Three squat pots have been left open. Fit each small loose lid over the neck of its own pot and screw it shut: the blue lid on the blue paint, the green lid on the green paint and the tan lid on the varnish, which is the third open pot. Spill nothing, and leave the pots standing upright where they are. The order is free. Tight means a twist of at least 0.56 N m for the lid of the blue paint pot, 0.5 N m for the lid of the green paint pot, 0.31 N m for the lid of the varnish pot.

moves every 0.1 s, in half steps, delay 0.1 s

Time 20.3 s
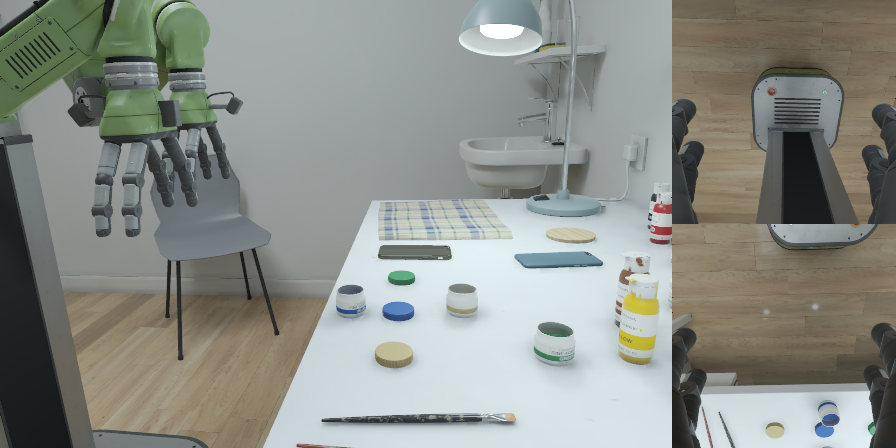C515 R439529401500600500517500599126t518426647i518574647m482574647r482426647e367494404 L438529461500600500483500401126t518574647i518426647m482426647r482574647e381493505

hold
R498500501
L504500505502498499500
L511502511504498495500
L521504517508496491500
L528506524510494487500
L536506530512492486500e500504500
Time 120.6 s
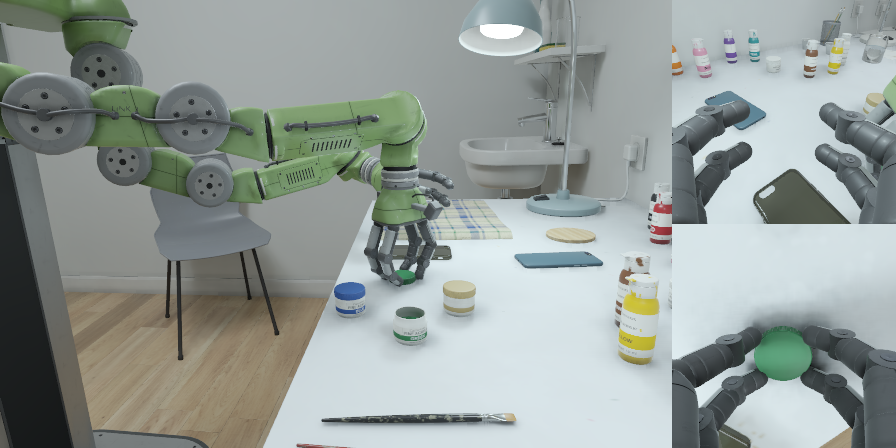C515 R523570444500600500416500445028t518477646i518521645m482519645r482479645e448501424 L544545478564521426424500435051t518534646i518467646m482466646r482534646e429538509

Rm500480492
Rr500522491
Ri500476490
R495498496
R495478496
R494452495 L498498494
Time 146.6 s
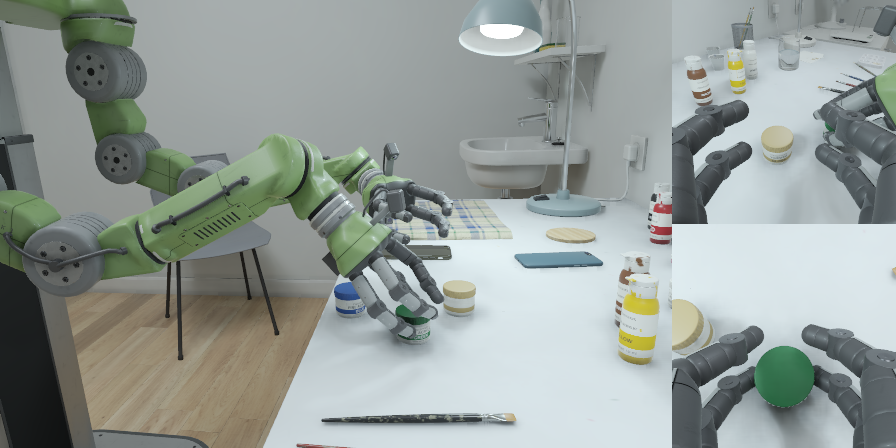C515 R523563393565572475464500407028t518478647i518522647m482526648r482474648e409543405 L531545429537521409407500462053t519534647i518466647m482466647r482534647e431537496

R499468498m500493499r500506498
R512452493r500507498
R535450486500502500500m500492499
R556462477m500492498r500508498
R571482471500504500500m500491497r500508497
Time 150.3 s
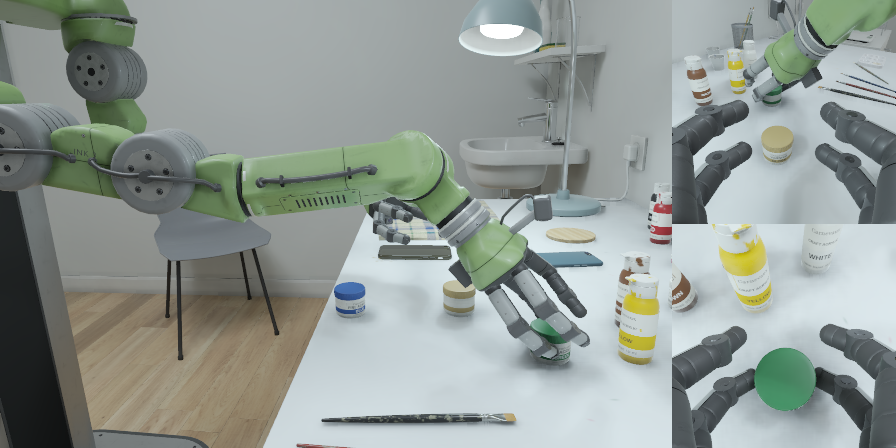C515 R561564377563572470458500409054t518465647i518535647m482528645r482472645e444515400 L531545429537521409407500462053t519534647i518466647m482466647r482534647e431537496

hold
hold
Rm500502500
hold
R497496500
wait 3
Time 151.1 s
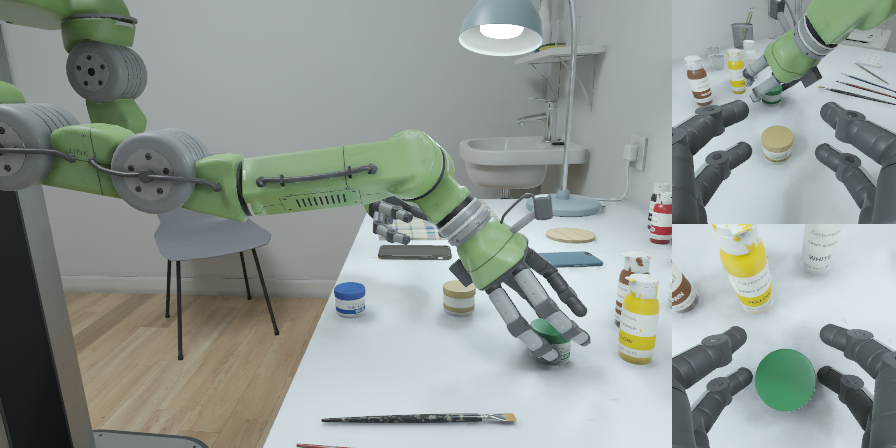C515 R561564377563572470458500409054t518465647i518535647m482535646r482466647e444515400 L531545429537521409407500462053t519534647i518466647m482466647r482534647e431537496

R491476502
R485450507
R476428511
R469418512
R456418511
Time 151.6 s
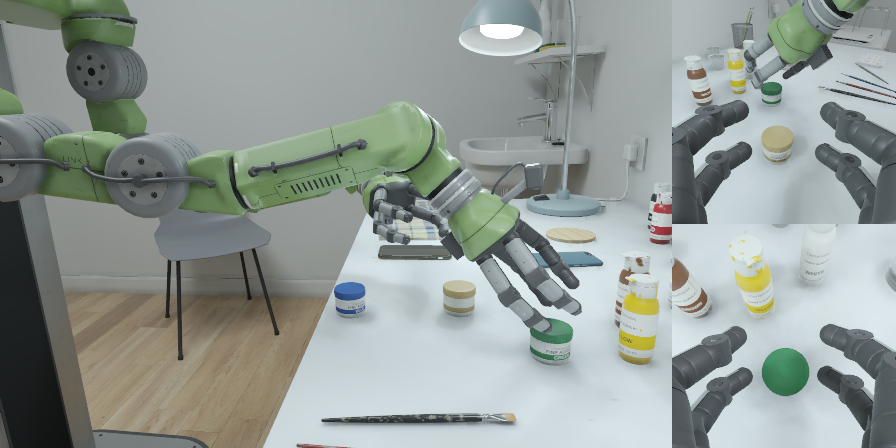C515 R558553379563572470458500409054t518465647i518535647m482535646r482466647e442516401 L531545429537521409407500462053t519534647i518466647m482466647r482534647e431537496

R444430510
R446450509
R459466506
R478482504
hold
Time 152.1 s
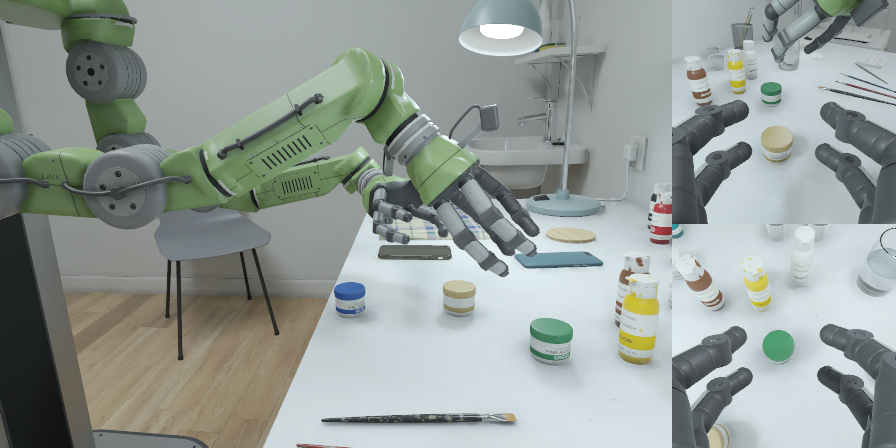C515 R547539381563572471458500409054t518465647i518535647m482535646r482466647e434520402 L531545429537521409407500462053t519534647i518466647m482466647r482534647e431537496

hold
R499500498
hold
hold
hold
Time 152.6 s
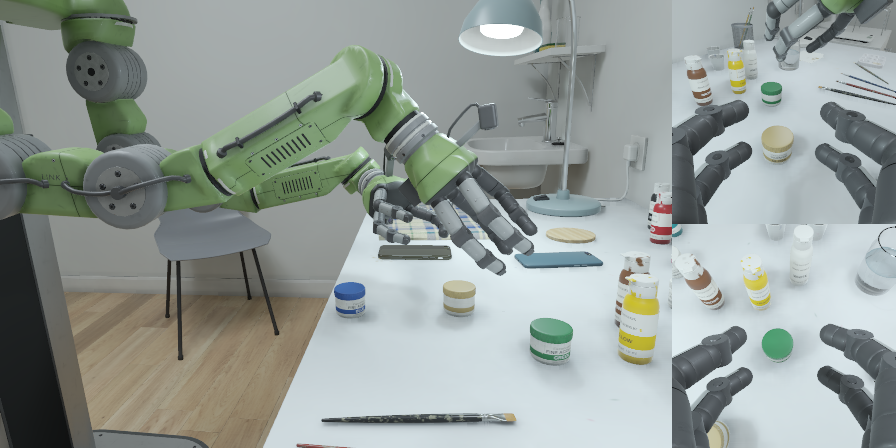C515 R547539381563572470458500409054t518465647i518535647m482535646r482466647e434520402 L531545429537521409407500462053t519534647i518466647m482466647r482534647e431537496

R499498498
hold
hold
hold
hold
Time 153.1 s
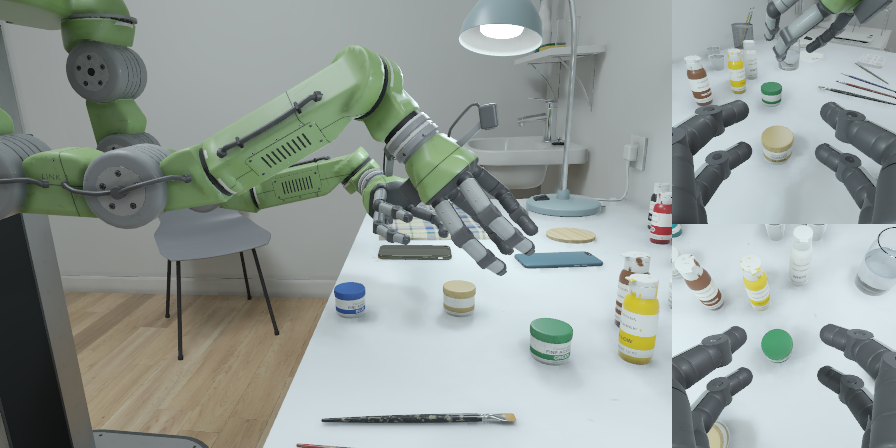C515 R547539381563572470458500409054t518465647i518535647m482535646r482466647e434520402 L531545429537521409407500462053t519534647i518466647m482466647r482534647e431537496

done
